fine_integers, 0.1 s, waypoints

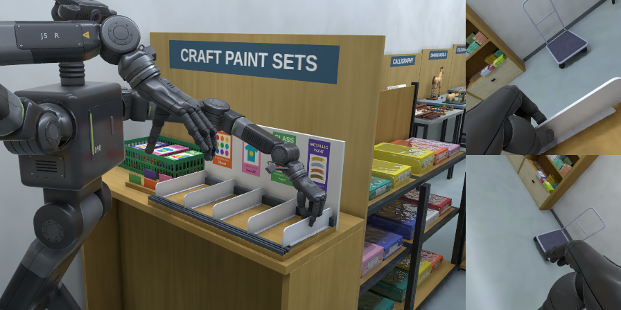R 383 -327 405, 0 0 -100, 100 0 0, 96, tips 15 -12 123, 21 106 124, 4 106 125, -13 107 122, -28 104 102. L 637 173 68, 4 -8 -100, -85 52 -7, 0, tips 16 -39 124, 17 -51 125, 6 -45 63, -10 -43 56, -22 -42 51. Base. Camera 617 -1097 613, -17 95 -26, 98 18 2
38277,-32718,40476,-22212,-22209,-26,9600,1495,-1204,12306,2111,10565,12424,395,10633,12532,-1254,10669,12163,-2815,10436,10223,63651,17328,6845,15298,-27323,1353,0,1615,-3859,12389,1671,-5145,12509,616,-4540,6265,-1048,-4305,5567,-2205,-4177,5117,0,0,0

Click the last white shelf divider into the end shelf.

38416,-32750,40378,-22204,-22204,-1,9600,1492,-1200,12307,2112,10562,12425,393,10631,12533,-1256,10666,12164,-2816,10434,10224,63396,17483,6631,15131,-27673,1217,28,1920,-5765,11646,2092,-2936,11402,615,-4464,6333,-1072,-4339,5545,-2162,-4172,5113,-36,61,-4
